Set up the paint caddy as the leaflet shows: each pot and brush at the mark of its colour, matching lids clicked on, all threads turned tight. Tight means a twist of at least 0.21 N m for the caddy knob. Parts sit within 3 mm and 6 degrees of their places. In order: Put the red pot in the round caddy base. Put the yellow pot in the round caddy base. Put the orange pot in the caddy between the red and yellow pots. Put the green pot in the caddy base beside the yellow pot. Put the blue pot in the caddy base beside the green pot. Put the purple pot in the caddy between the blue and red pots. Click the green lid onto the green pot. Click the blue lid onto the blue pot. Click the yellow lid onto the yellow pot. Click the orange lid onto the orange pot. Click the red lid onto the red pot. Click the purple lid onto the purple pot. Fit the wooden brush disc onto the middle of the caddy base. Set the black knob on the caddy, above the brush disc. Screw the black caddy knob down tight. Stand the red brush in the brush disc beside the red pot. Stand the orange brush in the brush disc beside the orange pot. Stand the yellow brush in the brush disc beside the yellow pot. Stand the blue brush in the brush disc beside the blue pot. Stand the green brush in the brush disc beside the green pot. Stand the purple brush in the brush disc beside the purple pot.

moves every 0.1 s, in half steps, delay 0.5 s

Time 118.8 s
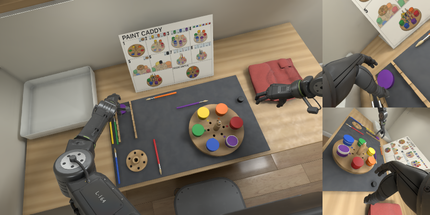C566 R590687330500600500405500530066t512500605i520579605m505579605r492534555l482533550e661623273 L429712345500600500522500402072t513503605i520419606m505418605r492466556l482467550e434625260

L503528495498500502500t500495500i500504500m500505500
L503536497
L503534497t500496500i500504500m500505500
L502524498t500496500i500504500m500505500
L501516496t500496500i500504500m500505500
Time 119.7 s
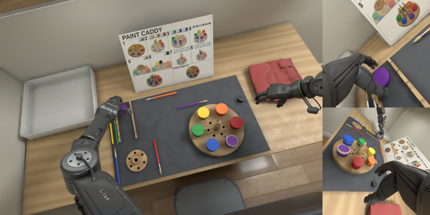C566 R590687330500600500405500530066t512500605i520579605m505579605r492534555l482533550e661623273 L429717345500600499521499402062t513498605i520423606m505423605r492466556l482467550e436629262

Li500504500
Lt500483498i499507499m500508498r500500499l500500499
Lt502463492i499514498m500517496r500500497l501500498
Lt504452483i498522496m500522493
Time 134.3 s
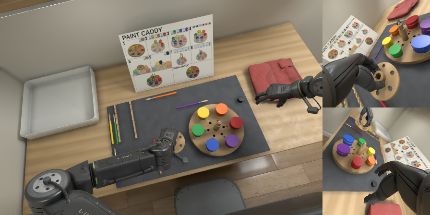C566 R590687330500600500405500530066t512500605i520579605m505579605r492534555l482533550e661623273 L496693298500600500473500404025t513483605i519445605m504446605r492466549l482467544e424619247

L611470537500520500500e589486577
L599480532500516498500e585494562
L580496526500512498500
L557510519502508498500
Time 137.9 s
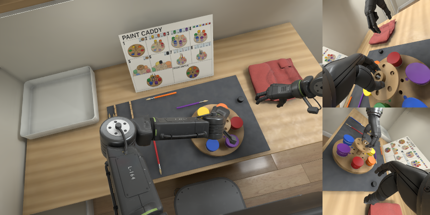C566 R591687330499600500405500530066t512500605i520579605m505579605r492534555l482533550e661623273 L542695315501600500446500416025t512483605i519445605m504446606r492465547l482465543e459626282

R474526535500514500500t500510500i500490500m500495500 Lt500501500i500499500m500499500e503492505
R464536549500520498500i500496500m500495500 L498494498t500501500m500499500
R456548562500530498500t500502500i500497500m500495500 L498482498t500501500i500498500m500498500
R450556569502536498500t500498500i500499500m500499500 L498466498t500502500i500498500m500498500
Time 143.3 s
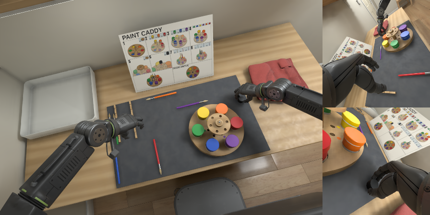C566 R576717351500600500421500561023t513519605i520554606m505556605r492534555l482533550e639646284 L458672301501600499426500432047t513490605i520432605m505431606r492467555l482467550e416602222

Lt500488500i500506500m500506500
Rr500500498l501501498 Lt500495499i500506499m500506499
Lt500495499
Rr500500498l500501498 Lt500495498i500504499m500504498
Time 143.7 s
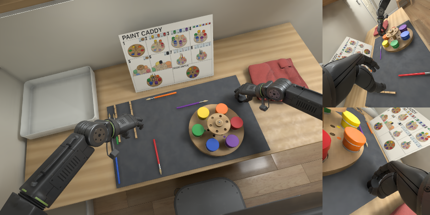C566 R576718351500600500421500561020t513522604i520555605m505555605r492534553l483533547e639647284 L458672301501600499426500432036t513486605i520437606m505437606r492467555l482467550e416602222

Lt500499500i500501500m500501500
Lt500497499i499501500m500502499
Rt503522493r500501499l500501499 Lt501490497i499504499m500505498r500499498l500500498
Lt500500501i500499500m501500500r500500501l501500500
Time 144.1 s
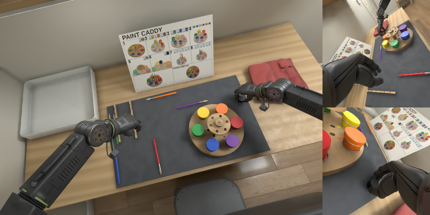C566 R576718351500600500421500561020t513522604i521554605m506555605r492534550l482533545e639647284 L458672301501600499426500432011t513472605i520449605m505449606r492467555l482467550e416602222

L508500500502500500500t500495498i500503499m500502499r500500499l500500499
L520504500502502498500t499505502i501498501m500497502r500500501l500500501
Rr499501499 L539512500505502495500
L559518503508504490500
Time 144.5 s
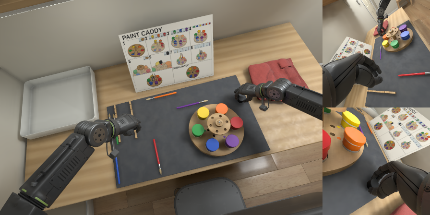C566 R576718351500600500421500561020t513522604i521554605m506555605r492534549l482534543e639647284 L458672301501600499426500432006t513470604i520452605m505452605r492467555l482467550e416602222

L579526505514504485500e504504538
L597532507517506477500t500501500
L609536508520506474500
L615538507523508470500
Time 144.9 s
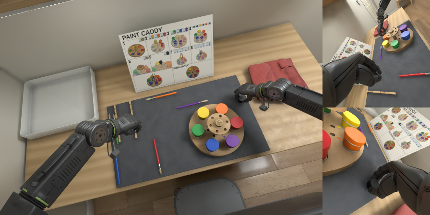C566 R576718351500600500421500561020t513522604i521554605m506555605r492535548l482535543e639647284 L460672301501600500426501433000t513465603i520454604m505454604r492466554l482467549e416602222

R500492498 L617540508525508469500
R500476498500498500500 L619540508528508467500
R490456490500490500500 L619542508528508467500
R475438472500478500500 L617546508525508469500
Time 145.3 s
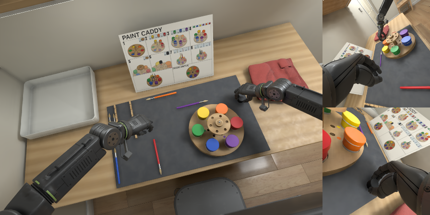C566 R576718351500600500421500561020t513522604i521554605m506555605r491536547l482535543e639646284 L472676303509599506425511435005t512469605i520452605m505452605r492466555l482467550e416603228

R459426454500460500500 L608548510523506470500
R442418436500444500500 L595550513520502476500
R431418423498432500500 L579550515515500481500
R424418416498424500500 L560550517
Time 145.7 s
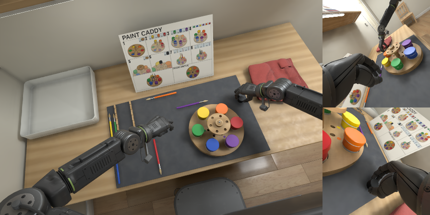C566 R576716351500600500421500561020t513522604i521554605m506555605r491536547l482535543e640646284 L492683305526595519425532442006t512470604i520452605m505452605r492466555l482467550e419612237

R419422412498420502500 L542546515505500495500e551568499
R418424410498418502500 L528538512e538544504
R419430412498424502500 L517530508e526530502
R424438416500434500500 L508522502e519520498
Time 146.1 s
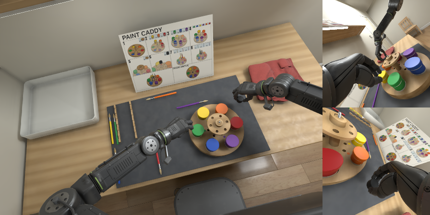C566 R570705345500600501410500544020t513522604i521554605m506555605r491536547l482535543e643642285 L511691307543586528430551451006t512470604i520452605m505452605r492466555l482467550e427638236

R433456426500446500500 L502518500e513516495
R444478436500460500500 L500516498e511514494
R461500454498474502500 L500516498e511514494
R479514475 L500514498e511514494
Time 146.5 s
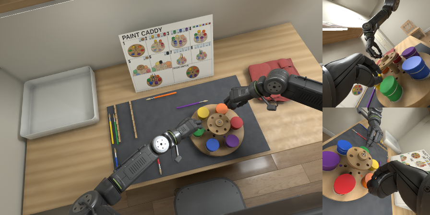C566 R557692330500600500400500501020t513522604i521554605m506555605r491536547l482535543e640639290 L520699311547582532432557453006t512470604i520452605m505452605r492466555l482467550e436652235

R492518488 L502514498e511512494
Lt500505501e509510498
Lt500507502
R500500500 Lt500510503
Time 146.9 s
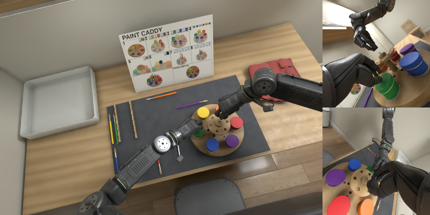C566 R545684318500600501405500467020t513522604i521554605m506555605r491536547l482535543e633639295 L521703311547582532432557453006t512470604i520452605m505452605r492466555l482467550e439655234

Lt500511504
Rt504521493i497489496 Lt500513504
Lt500514504
Lt500515504
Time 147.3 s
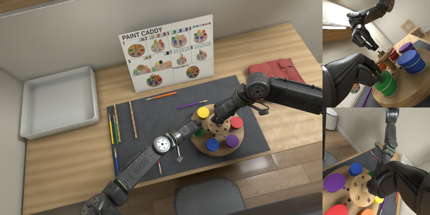C566 R542686314500600500407499462020t513522604i521554605m506555605r491536547l482535543e630641295 L521704311547582532433557453000t513464602i520452605m505452605r492466555l482467550e440656233

Lt500516504
Rt500522493 Lt500517504
Lt500518504
Lt500519504
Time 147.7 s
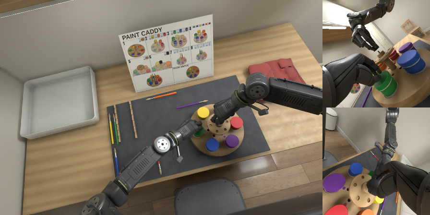C566 R542686314500600499407499462020t514522604i520554605m506555605r491536547l482535543e630641296 L521704311547582532433557453000t513464603i520452605m505452605r492466555l482467550e440656233

Lt500520504
R502504500502500498500 L502510498500500500500t500521504
R502508502 Lt500522504
R500510502 L502510498t500523503
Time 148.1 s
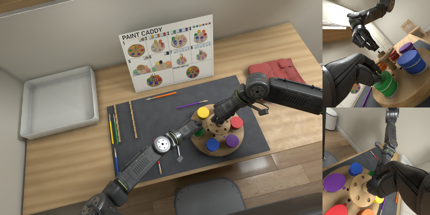C566 R542686314499600500407499462020t515521604i519554605m506554605r491536547l482535543e630641296 L521704311547582532433557453000t513464603i520452605m505452605r492466555l482467550e440656234

R500510502 Lt500524503
R500510500t499522492 Lt500525503
R500510500 Lt500525503
R500512498 Lt500526503
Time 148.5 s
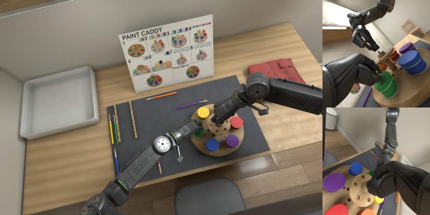C566 R542687315500600500407500462020t515521604i519554605m506554605r491536547l482535543e630641296 L521704311547582532433557453001t513465603i520452605m505452605r492466555l482467550e440656233

R500514498 Lt500526503
Lt500527504
hold
Rt501522493i500491497m499492497
